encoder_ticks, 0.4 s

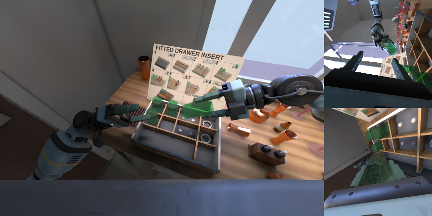R joints 133 70 -109 130 -58 32 -117, 422 -139 202, 17 82 -55, -30 -49 -82, 61. L joints 39 34 -23 119 130 -51 1, 399 67 203, 0 -97 26, 26 -25 -93, 82. Torso joints 397. Base. Head 0 52. Camera 193 0 494, 62 0 -79, 0 -100 0
3558,2842,804,3525,1390,2411,715,61,2497,2432,1790,3400,3532,1467,2065,82,397,0,0,2048,2047,2639

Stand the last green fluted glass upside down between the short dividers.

3414,2749,923,3528,1485,2308,525,51,2496,2432,1790,3400,3533,1467,2065,82,397,0,0,2048,2047,2638
